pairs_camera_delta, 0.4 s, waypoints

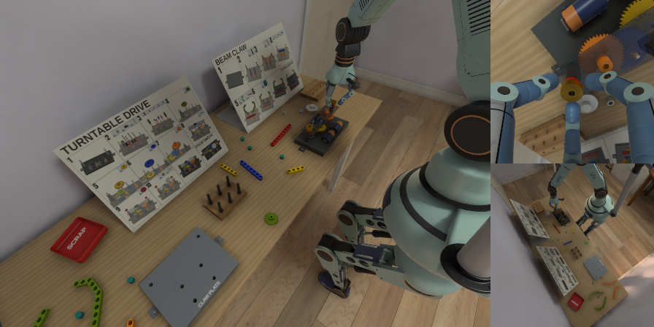R 338 -240 881, 7 64 76, -97 -15 21, 33, tips 0 -25 147, 21 12 146, -21 13 146. Base. Camera 1355, -6 -65 -76

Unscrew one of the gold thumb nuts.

position x=-1 y=+0 z=+1 rotation rx=+3.0 ry=+32.7 rz=+39.2 thumb thumb_x=+0 thumb_y=+0 thumb_z=+0 index index_x=+0 index_y=+0 index_z=+0 middle middle_x=+0 middle_y=+0 middle_z=+0 | base forward=+0 left=+0 turn_left=+0.0
